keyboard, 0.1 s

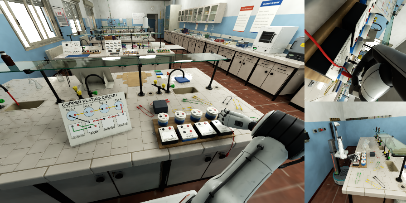R 540 583 629, 16 33 93, -99 3 16, 0, tips 25 58 156, 27 75 158, 9 62 105, -14 57 93, -31 56 85. Base. Camera 1599, 0 58 81, 100 0 0

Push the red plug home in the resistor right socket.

> f2 thumb 0 2 -1 index 0 -2 -1 middle 0 0 -1
